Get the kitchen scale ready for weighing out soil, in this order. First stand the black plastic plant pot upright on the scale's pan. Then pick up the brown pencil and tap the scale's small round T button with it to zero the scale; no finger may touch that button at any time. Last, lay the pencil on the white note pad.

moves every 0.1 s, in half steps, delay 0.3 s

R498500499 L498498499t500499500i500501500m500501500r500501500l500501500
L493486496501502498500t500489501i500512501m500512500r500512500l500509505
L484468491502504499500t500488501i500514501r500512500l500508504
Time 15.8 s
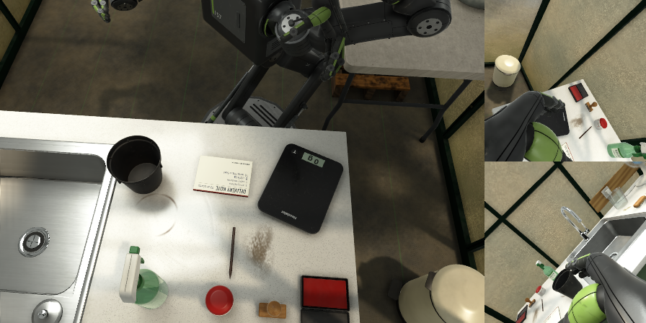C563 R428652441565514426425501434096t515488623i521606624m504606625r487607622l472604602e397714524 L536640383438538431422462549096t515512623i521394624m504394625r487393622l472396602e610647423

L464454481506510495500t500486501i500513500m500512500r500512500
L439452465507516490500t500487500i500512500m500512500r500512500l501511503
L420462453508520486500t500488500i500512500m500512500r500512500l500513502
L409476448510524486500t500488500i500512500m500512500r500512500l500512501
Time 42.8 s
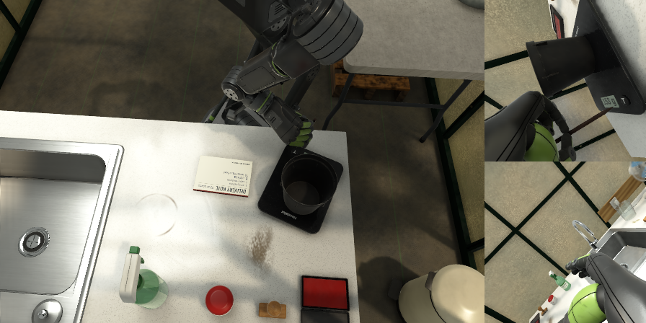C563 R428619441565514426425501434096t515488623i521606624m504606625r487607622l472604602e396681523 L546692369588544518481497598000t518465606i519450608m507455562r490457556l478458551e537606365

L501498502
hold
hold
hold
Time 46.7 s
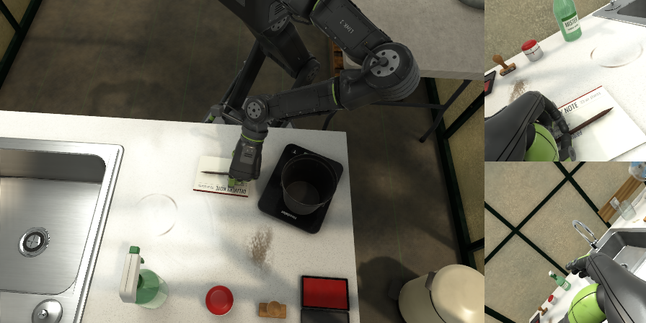C563 R428619441565514426425501434096t515488623i521606624m504606625r487607622l472604602e397681523 L495722350477597503513500599000t518465607i519450608m507455562r490457556l478458551e573632366

L501502502
hold
hold
Lt501494498i502507495
Lt501495498i502506495
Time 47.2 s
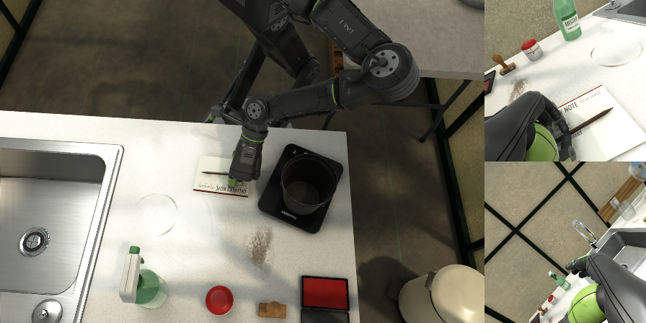C563 R428619441565514426425501434096t515488623i521606624m504606625r487607622l472604602e397681523 L495722350477597503513500599000t518465606i519450608m507455562r490457556l478458551e572632365

L501500502t501496498i501505496
L501502502t500499500i500502499
L499504502t500501500i500499500
Lt500504501i500497501
Lt500506501i499495501
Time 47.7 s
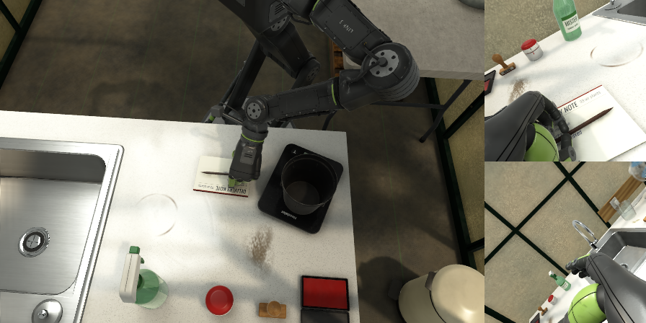C563 R428619441565514426425501434096t515488623i521606624m504606625r487607622l472604602e397681523 L495722350477597503513500599000t518465606i519450607m507455562r490457556l478458551e572632365

Lt499517501i497477500m500501505r500502504l501502502
Lt497524507i495462504m500501506r500501504l500501503
L503494503t496530512i495463503m500500507r500502507l501502506
L505486504501500498500t496525511i497472502m499500506l500500504
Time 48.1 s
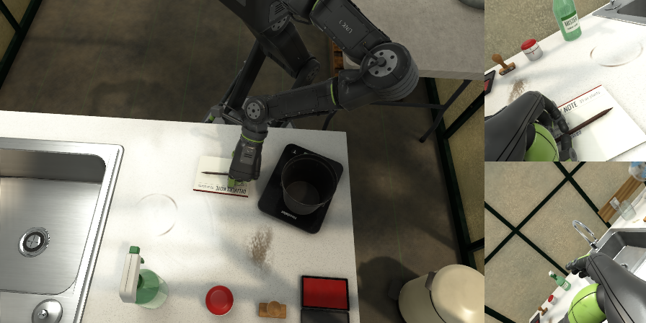C563 R428619441565514426425501434096t515488623i521606624m504606625r487607622l472604602e397681523 L495722350477597503513500599001t518467605i519448607m507455562r490457556l478458551e572632365

L505476506500500492500t495522507i499491501m499500505r500500503l500500502
L502466507498500485500t498518502i501508502r500500502l500500502
L499448504494500477500t499500499i501513502m500500502r500500502
L497438503494500471500t501487496i501510501r500500502
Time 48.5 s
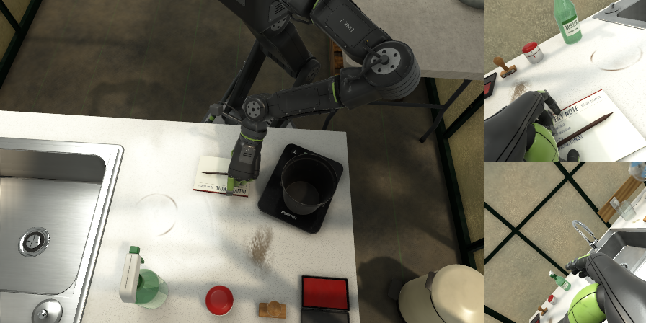C563 R428619441565514426425501434096t515488623i521606624m504606625r487607622l472604602e397681523 L495719350478597503513500599049t516494617i514404610m506456572r490460563l478460557e573631366

L495438503495500467500t501484494l501500501e438428496
L495442503496500465500i500502500r500500501e431430500
L495446503496502465500e432436505
L495450503495502467500
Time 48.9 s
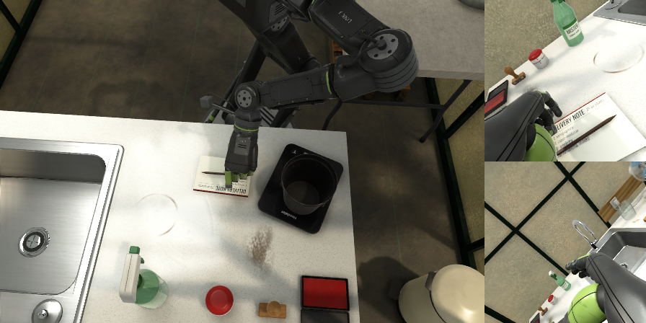C563 R428619440565514426425501434096t515488623i521606624m504606625r487607622l472604602e397681523 L495710350492600501513500599047t514499617i515416612m506456574r490459565l478460558e567622365

L497460503497500474500
L499472504499500481500
L499486502498500491500
L502494501499500498500
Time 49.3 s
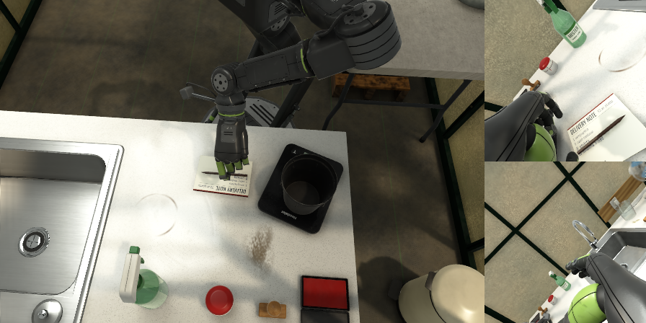C563 R428619441565514426425501434096t515488623i521606624m504606625r487607622l472604602e397681523 L495699350517598497514500599036t515489612i515418613m506456574r490459566l479460559e553608366

hold
hold
hold
hold
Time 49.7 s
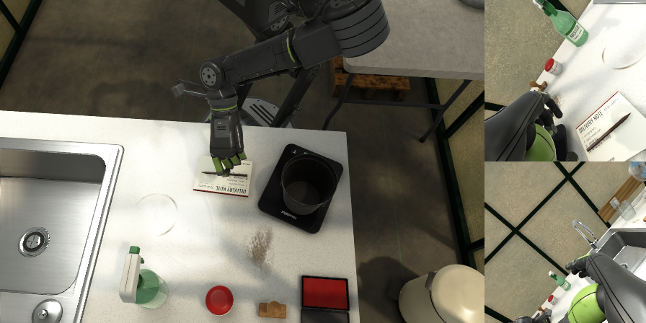C563 R428619441565514426425501434096t515488623i521606624m504606625r487607622l472604602e397681523 L495695350526597497513500599036t515489612i515418613m506456574r490459566l479460559e548604367

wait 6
L499498502
hold
hold
hold
hold
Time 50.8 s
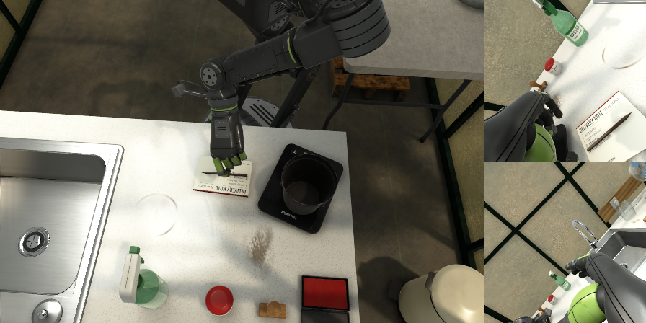C563 R428619441565514426425501434096t515488623i521606624m504606625r487607622l472604602e397681523 L495695350526597497513500599036t515489612i515418613m506456574r490459566l479460559e548604367

hold
hold
hold
hold
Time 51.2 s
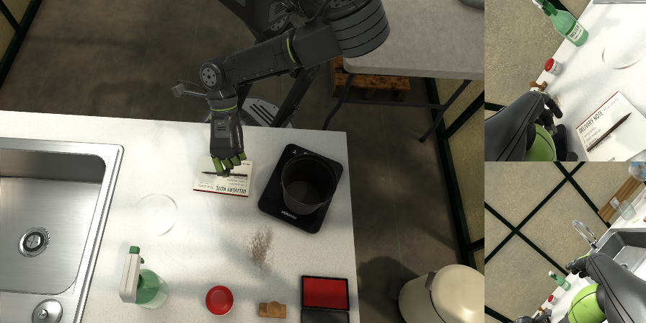C563 R428619441565514426425501434096t515488623i521606624m504606625r487607622l472604602e397681523 L495695350526597497513500599036t515489612i515418613m506456574r490459566l479460559e548604367

done
